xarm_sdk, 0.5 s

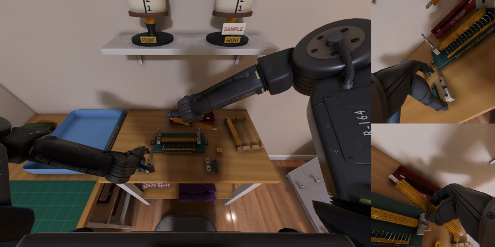R 511 -31 152, 0 -1 -100, 95 -31 0, 17, tips 12 23 104, 19 53 105, 5 53 105, -9 35 47, -18 35 43. L 369 183 54, 0 0 -100, -100 -8 0, 74, tips 13 4 104, 20 -83 105, 5 -83 105, -8 -34 56, -18 -33 50. Base. Head 0 49. Camera 133 1 587, 66 0 -75, 0 -100 0
right.set_servo_cartesian([511.4, -31.0, 151.5, 179.7, 0.3, 72.2])
right.set_gripper_position(181)
right.move_thumb(12.4, 23.2, 104.1)
right.move_index(19.0, 52.8, 105.3)
right.move_middle(4.8, 53.0, 105.5)
right.move_ring(-8.7, 35.3, 46.7)
right.move_little(-18.3, 35.1, 42.6)
left.set_servo_cartesian([369.3, 182.8, 54.3, 179.7, -0.1, -85.5])
left.set_gripper_position(782)
left.move_thumb(12.8, 3.9, 104.4)
left.move_index(20.3, -83.1, 104.8)
left.move_middle(5.2, -82.5, 104.9)
left.move_ring(-8.1, -33.8, 55.6)
left.move_little(-18.2, -32.9, 49.7)
base.move(0.0, 0.0, 0.0)
head.move(0.1, 48.8)

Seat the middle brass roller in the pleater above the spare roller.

right.set_servo_cartesian([499.1, 36.8, 134.9, 180.0, -0.1, 89.8])
right.set_gripper_position(23)
right.move_thumb(13.9, 43.1, 97.1)
right.move_index(18.0, 42.7, 101.7)
right.move_middle(4.3, 42.3, 100.2)
right.move_ring(-8.4, 35.0, 46.9)
right.move_little(-18.0, 35.1, 42.5)
left.set_servo_cartesian([369.1, 182.9, 54.4, 179.7, -0.1, -85.5])
left.set_gripper_position(787)
left.move_thumb(13.0, 4.0, 104.4)
left.move_index(20.2, -83.6, 104.8)
left.move_middle(5.1, -82.3, 104.8)
left.move_ring(-8.1, -33.8, 55.7)
left.move_little(-17.9, -32.9, 49.3)
base.move(0.2, 0.0, 0.0)
head.move(0.2, 48.8)
